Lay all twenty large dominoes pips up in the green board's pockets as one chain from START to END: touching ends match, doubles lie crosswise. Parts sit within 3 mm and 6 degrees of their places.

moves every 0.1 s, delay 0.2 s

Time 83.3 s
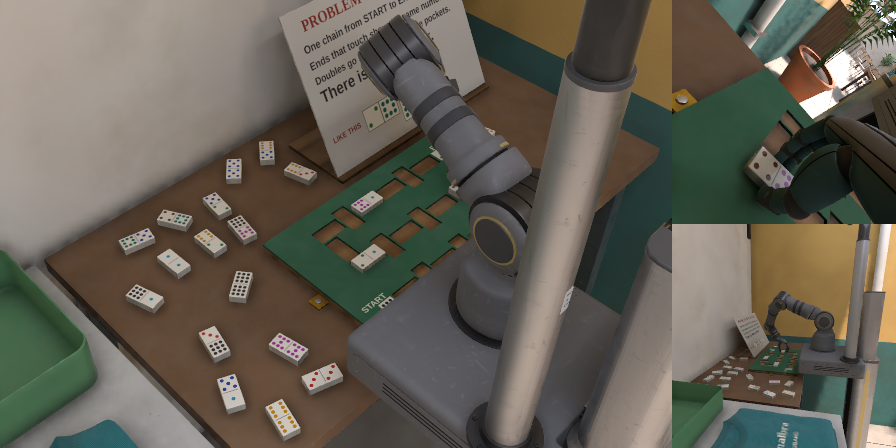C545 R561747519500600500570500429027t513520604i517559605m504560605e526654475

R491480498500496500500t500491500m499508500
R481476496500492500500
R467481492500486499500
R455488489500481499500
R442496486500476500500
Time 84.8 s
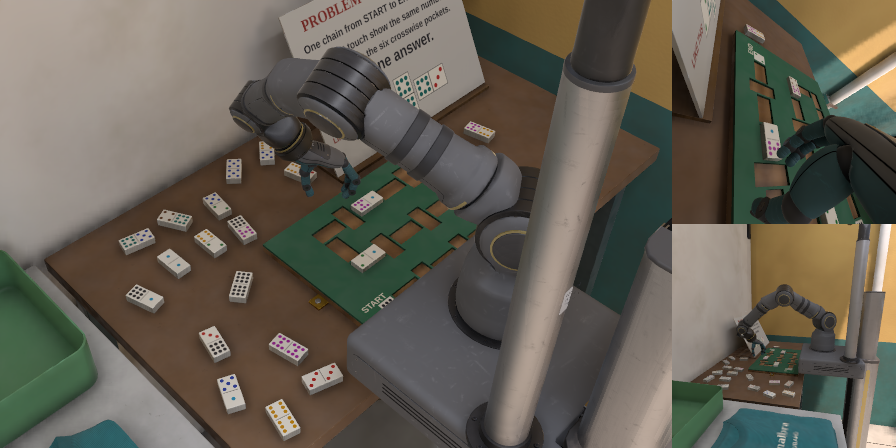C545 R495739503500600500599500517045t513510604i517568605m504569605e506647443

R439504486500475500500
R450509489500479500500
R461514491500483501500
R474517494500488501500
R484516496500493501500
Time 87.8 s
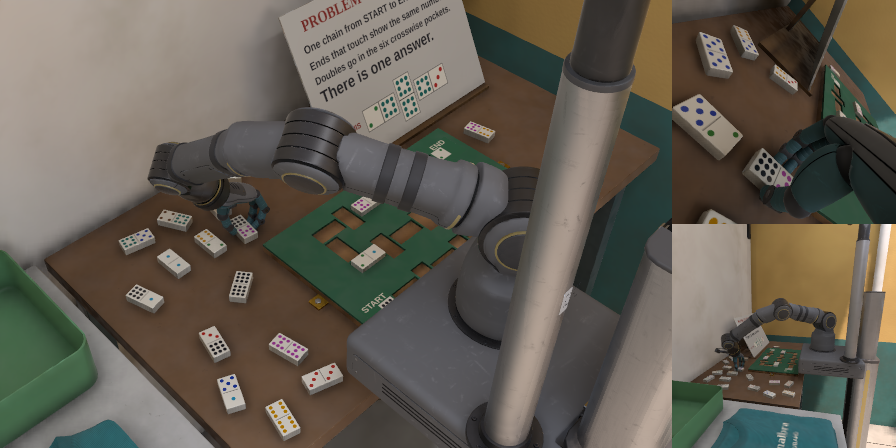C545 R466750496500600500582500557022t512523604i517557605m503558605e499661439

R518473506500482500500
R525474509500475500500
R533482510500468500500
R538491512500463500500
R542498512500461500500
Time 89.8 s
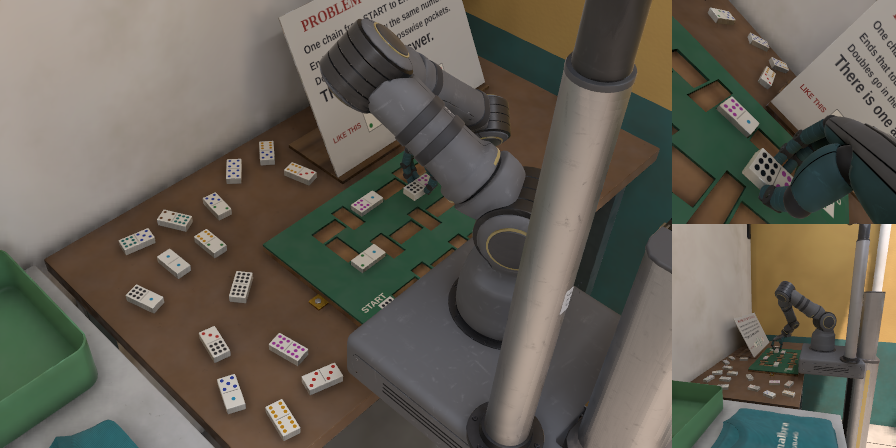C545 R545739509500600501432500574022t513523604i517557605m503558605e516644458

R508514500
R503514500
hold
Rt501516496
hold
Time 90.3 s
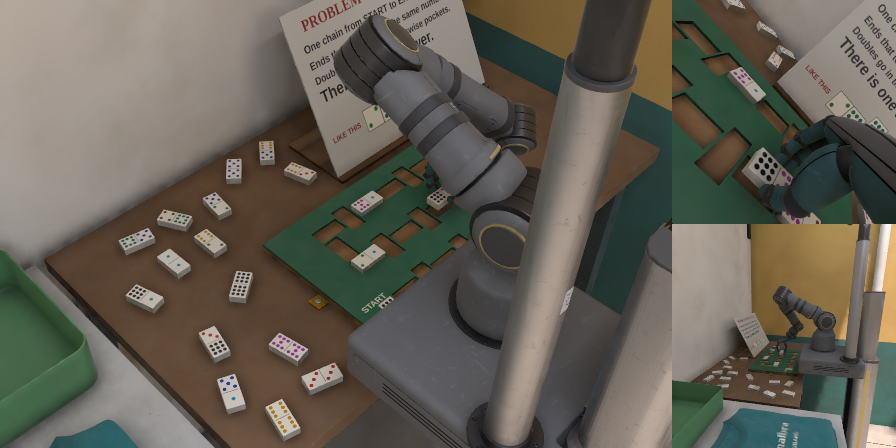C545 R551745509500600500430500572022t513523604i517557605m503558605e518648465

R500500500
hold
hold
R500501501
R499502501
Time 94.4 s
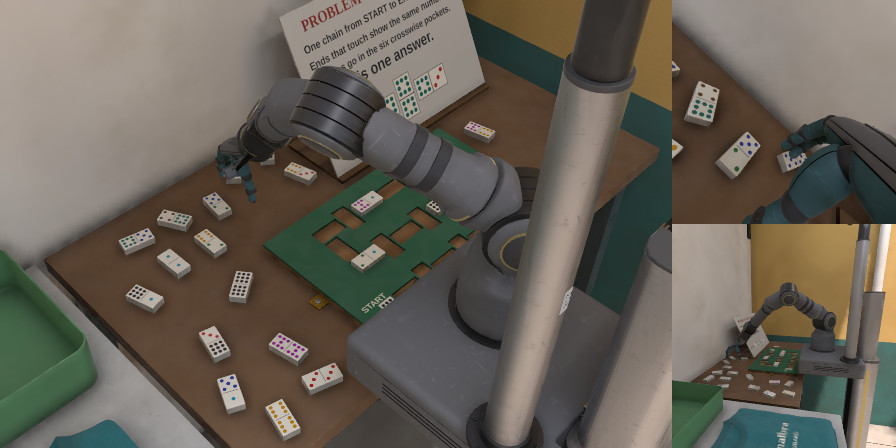C545 R460741511501600500440500580073t513497605i517582605m503582605e503649434

R492510501
hold
hold
hold
R501508500500501500500t500502500i500498500m500497500
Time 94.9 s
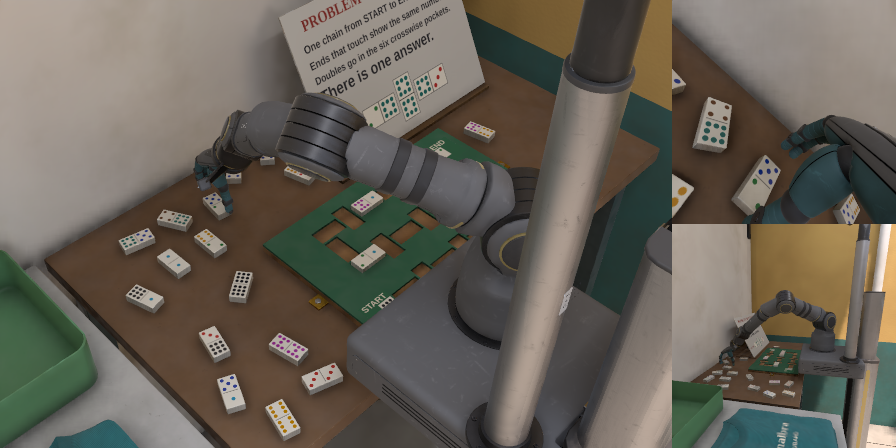C545 R454746511500600500440500580073t513497605i517582605m503582605e501654435

R500515500t500508500i500492500m500492500
R500517500t500512500i500489500m500488500
R500512501t500511500i500490500m500490500
R501507501t500504500i500498500m500499500
Rt500510500i500495500m500497500
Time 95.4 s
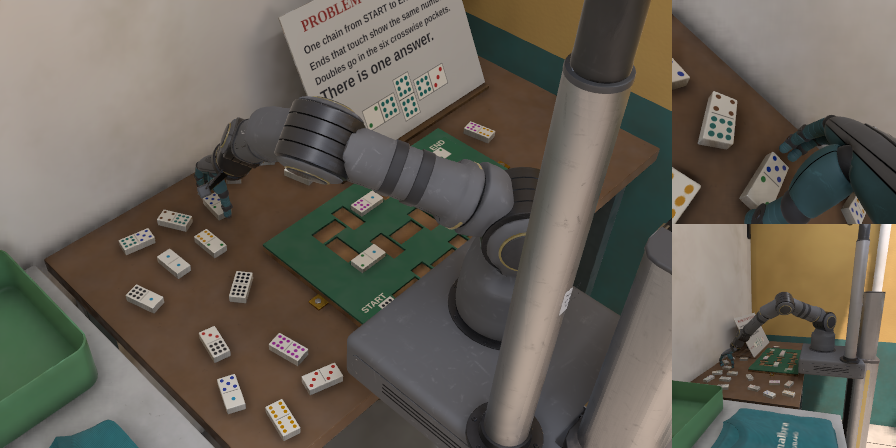C545 R454750511500600500441500581055t513505605i517573606m503573605e500656436

Rt501517498i500491499m500495499
Rt501517498i500489499m500494499
Rt501517498i500488499m500492499
Rt501517498i500487499m500491499
R500498501
R500497501i500488499m500492499
R500492500
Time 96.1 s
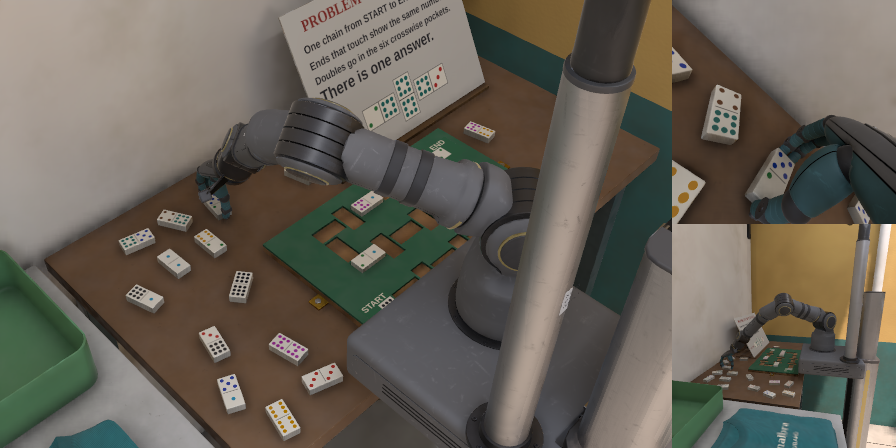C545 R454752511500600500441500581049t513509605i518570605m503570605e500657436

R502486500
R508479502500495500500t500516498i500490499m500494499
R518475505500490500500
R530473508500482500500e519468515
R541475510499475500500t500516498e520471518
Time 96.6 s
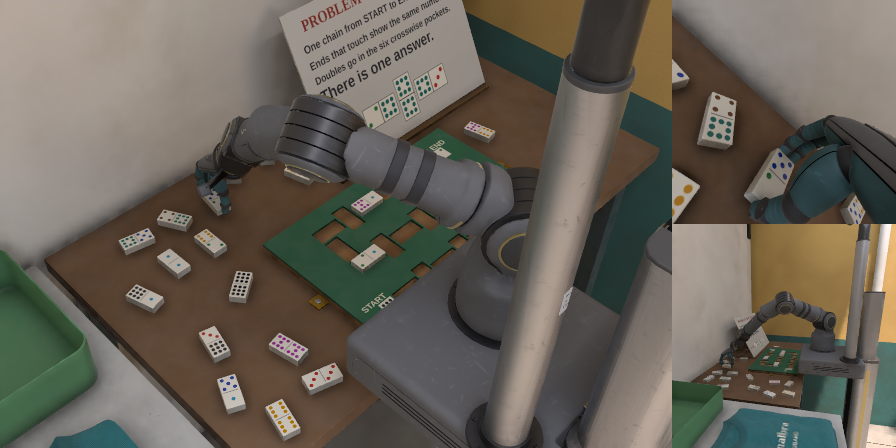C545 R455746511500600500439500579049t513508605i518570605m503570605e503651437

R552483512500468500500e519479524
R561492515500463500500e518489532
R567498517500461500500
R571500518499460500500t501515498i499491499
R573500518499460500500
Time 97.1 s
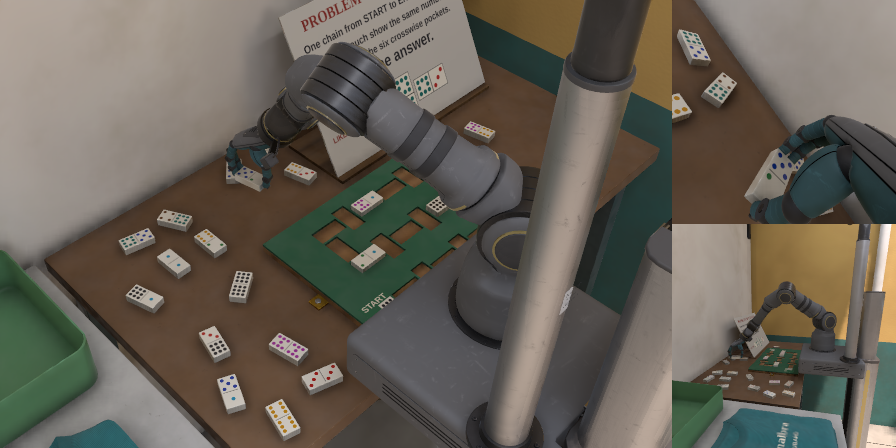C545 R475739516500600501411500546049t513508605i518570605m503570605e511643448

R574500519499461500500
R574500519499462499500i500492499
R574501520499463499500t501513499m501495499
R574501520499464499500i500493500
R573501520499465499500t500512499
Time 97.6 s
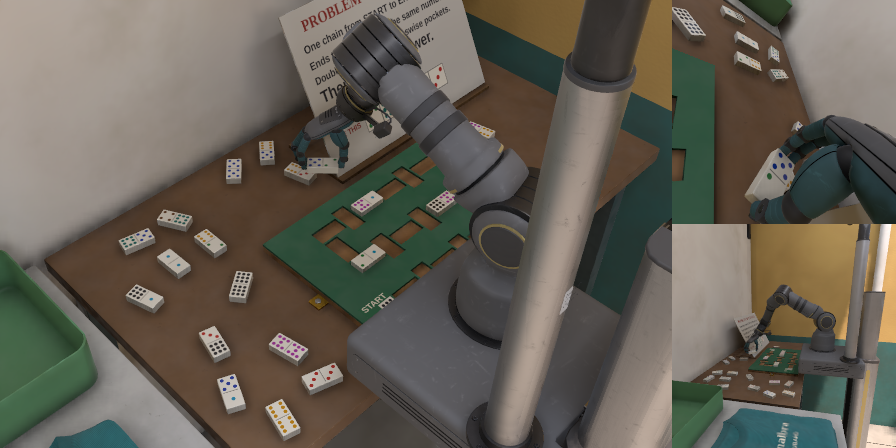C545 R506738524500600501401500489049t513508604i517570605m503570605e521649468

R569500519499468499500t500511499
R562501517499471500500t500512499
R551503514499477500500t500513499i500492499
R540507511500482500500
R526510507500488499500
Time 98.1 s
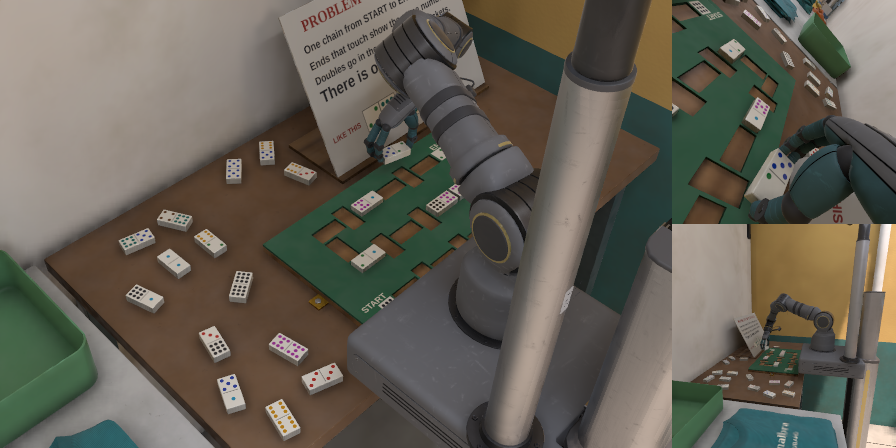C545 R536739532500600500418500443049t513508604i517570605m504570605e536660483

R516513505500492499500
R508514502
R504514501
R500509500501500500500
hold
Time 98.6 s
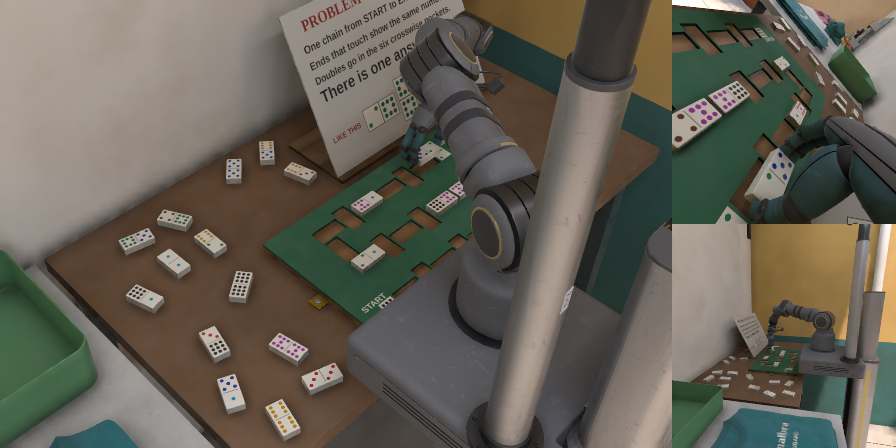C545 R546744535500600500428500431049t513508604i518570605m504570605e541667487

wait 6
R499500500
hold
hold
R500500500
R500502499
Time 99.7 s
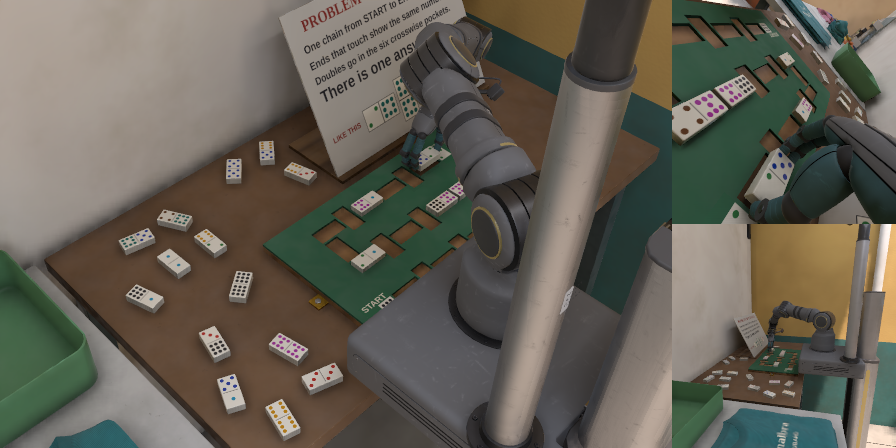C545 R545746535500600500428500431049t513508604i518570605m504570605e540668487

R500503499500499500500
R500505499
R500506500
R500505500
R500503500
hold
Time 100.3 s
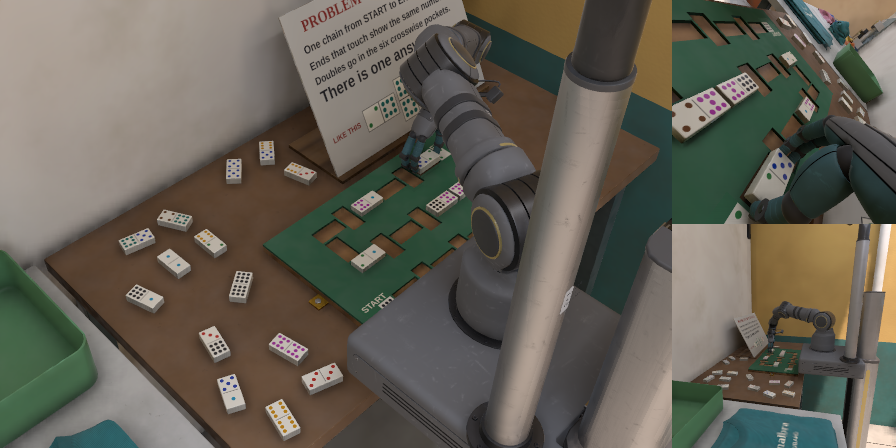C545 R545748535500600500428500430049t513508604i518570605m504570605e541669487

hold
Rt501509500i500495500m500496500
R500500500500499500500t500503500i500499500m500499500
R499499500t500499500i500501500m500501500
Rt500499500i500501500m500501500
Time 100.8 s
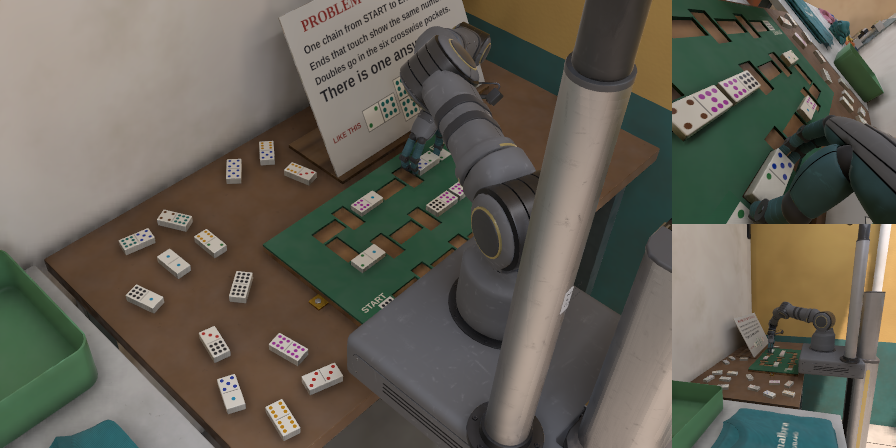C545 R545748535500600500428500430050t513507605i518570605m504570605e541669487

R500498500t500498500i500502500m500502500
R500496500t500498500i500503500m500503500
R500492500t500494500i500506500m500506500
R500487500t500491500i500509500m500509500
R503480503500505500500t500493500
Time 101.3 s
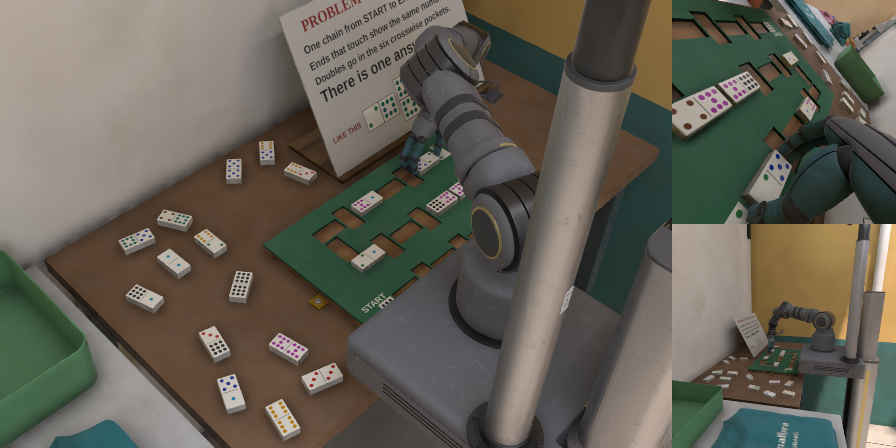C545 R545747535500600500429500430058t513504605i518574605m504574605e540669487

R507476507500511500500
R514481513500519500500
R519488518500526500500
R524496523500533500500
R527498526500538501500
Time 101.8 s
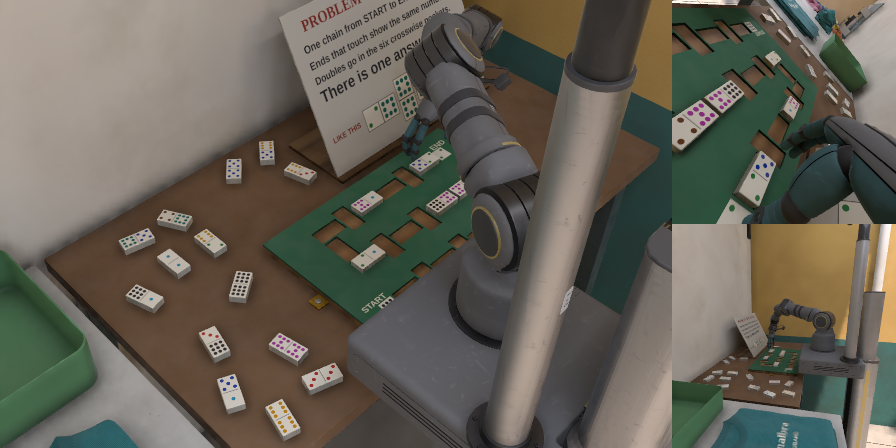C545 R549739538500600500417500445072t513497605i518581605m504581605e544664487

R529499527500541501500
R530500528500542500500
R530500528500542500500
R529500528500542500500
R527501526501539500500
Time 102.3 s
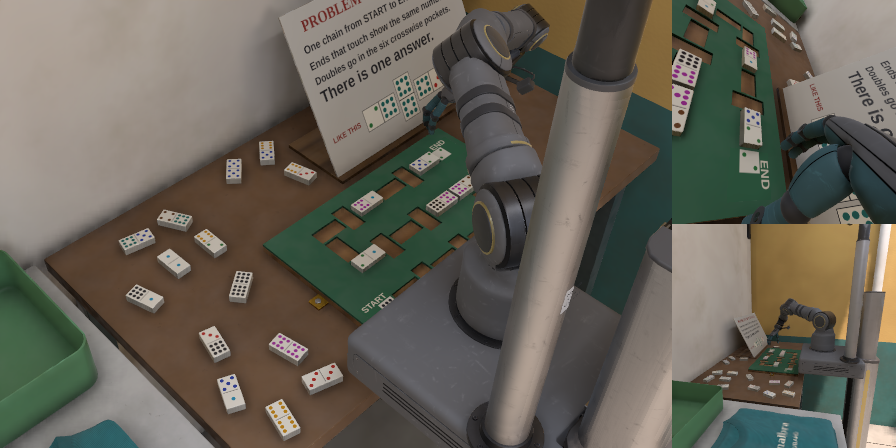C545 R561739550500600499400500502072t513497605i518581605m504581605e553664489

R525503523501536500500
R521509519501530499500
R516514515501523499500
R511517510500516500500
R506516506500510500500
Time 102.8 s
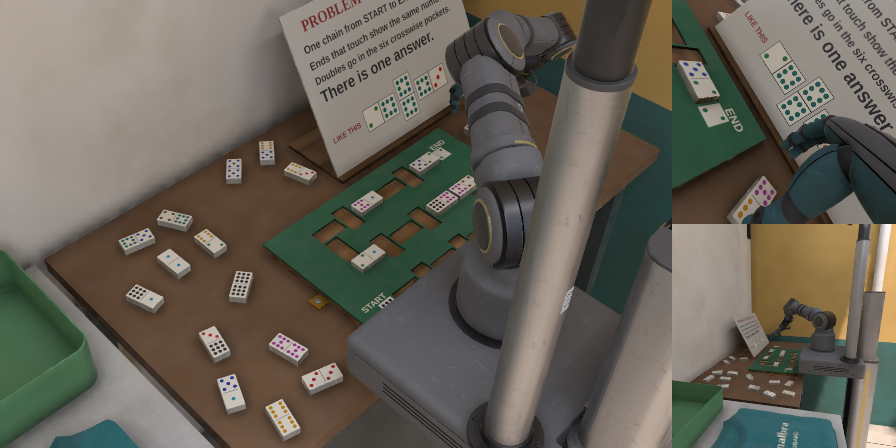C545 R572741560500600500414500551072t513497605i518581605m504581605e556664489

R503511503
hold
hold
hold
R500508500t500503500i500497500m500497500
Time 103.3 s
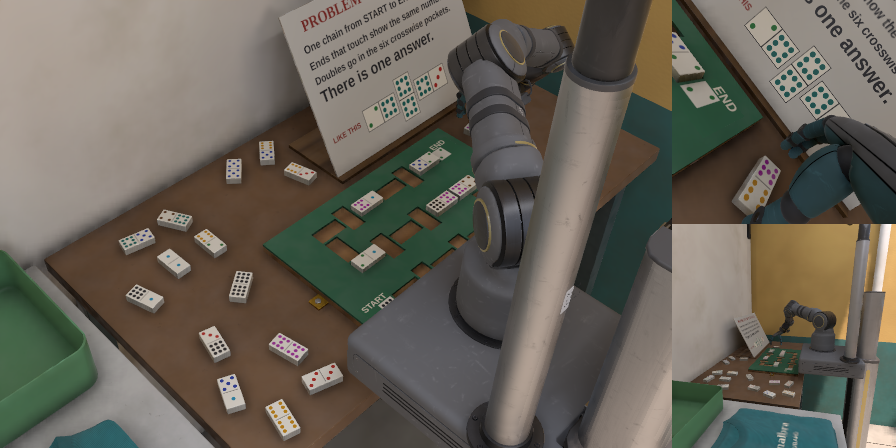C545 R574746562500600500419500558072t513497605i518581605m504581605e557667490

R500515500501499500500t500508500i500491500m500492500
R500518500t500512500i500488500m500488500
R500513500t500501500i500499500m500499500
Rt500507500i500496500m500498500
Rt500503500i500497500m500496500
Rm500495500
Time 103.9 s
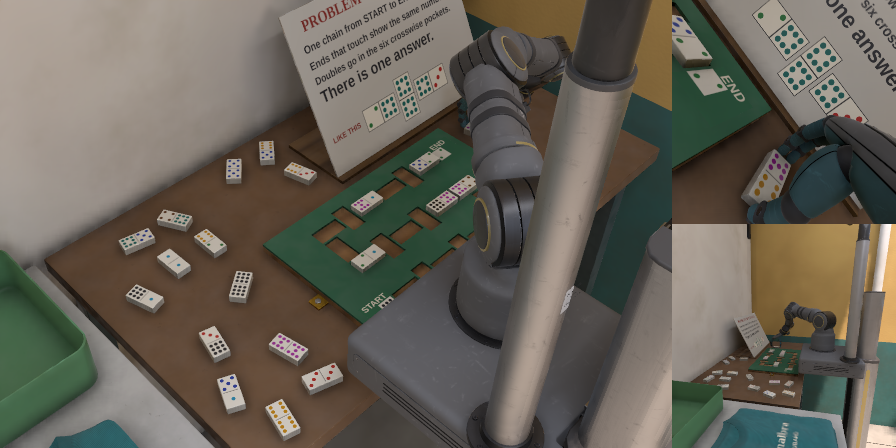C545 R574751562500600500418500558056t513505605i518573605m504574605e558670491

Rt499500500i500499500m499500500
Rt500508500i500495500m500500499
Rt500516498i500491499m500497499
Rt501519498i500489499m500495499
R500497500t501517498
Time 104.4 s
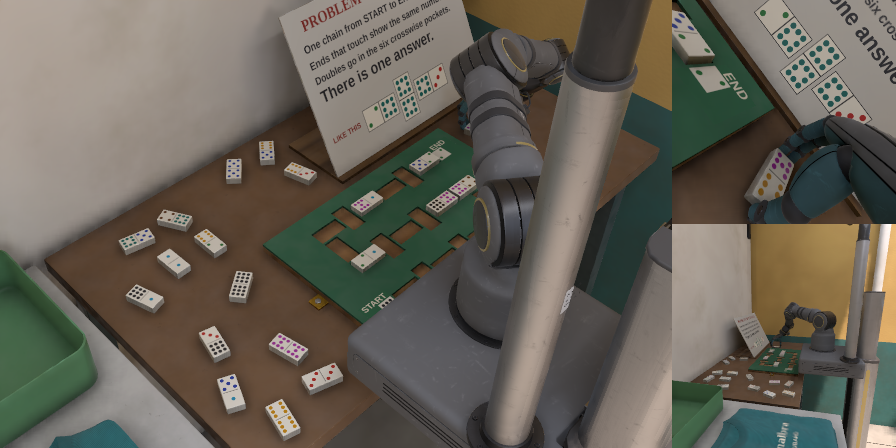C545 R574752562500600500418500558051t513507605i518570605m503572605e558670491

R500492500t502518497i499486498m500492499
R498486499t502517498i499486499e494493499
R493480494499504500500i499487499e482483495
R485475487499509500500t501516498i500489499m500494499e471470490
R475472477500518500500t500515498m500495499
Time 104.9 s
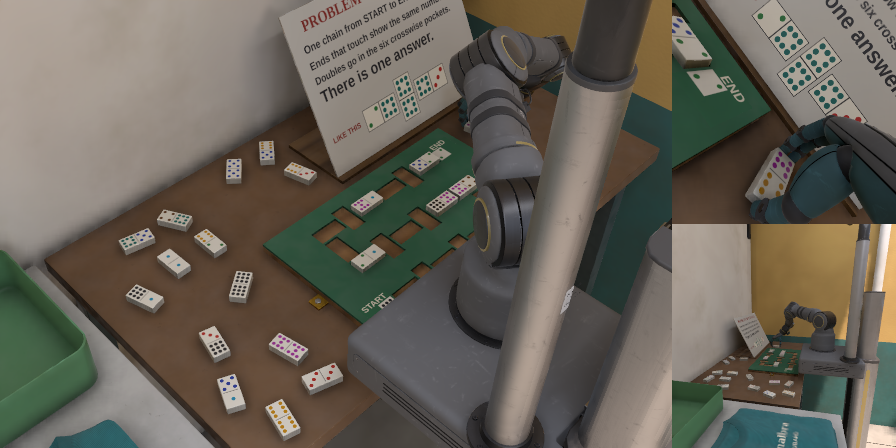C545 R573749562500600500418499558049t513509605i517570605m503570605e556668490

R465474467500524500500t500514499i500490499m500496500
R455483458500531500500t500513499i500491499
R449492452499535500500
R446498448499537500500e450457442
R445500447499538500500t501515498e456464438
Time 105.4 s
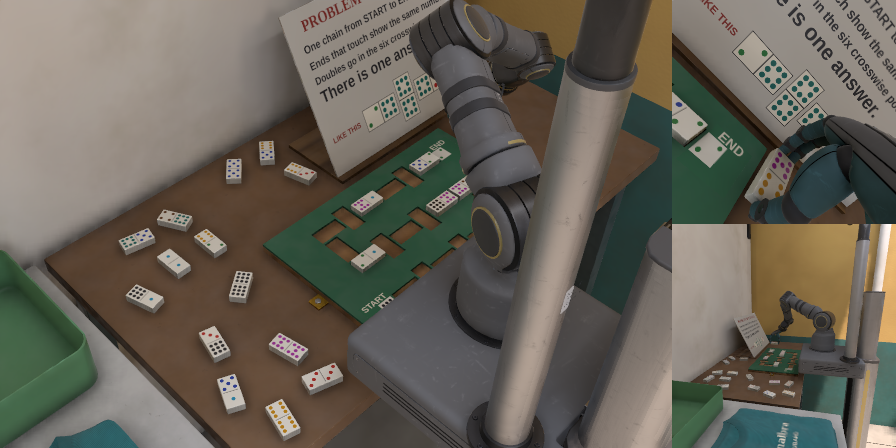C545 R560739549500600501441499581049t513508605i518569605m503570605e535646477

R445500446499538500500e463470435
R446501447499539500500e469477433
R446501447499539500500t501513499e474484433
R446501447499539500500
R445500447499538500500t501512499i499492499
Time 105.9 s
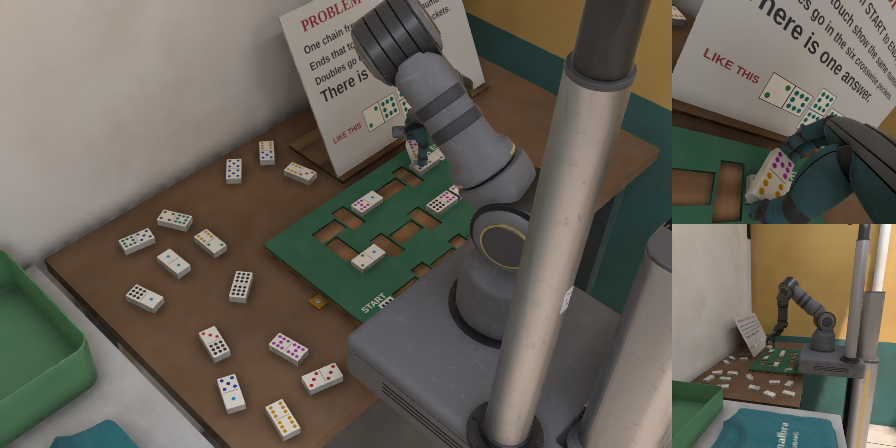C545 R536738526499600501495499600049t513508604i518570605m503571605e519634448

R445500448499538500500m500496499
R448500451499536499500t501511499e492502465
R453501456499533499500i500492500
R461503464500527500500
R469507472500521500500t500513500
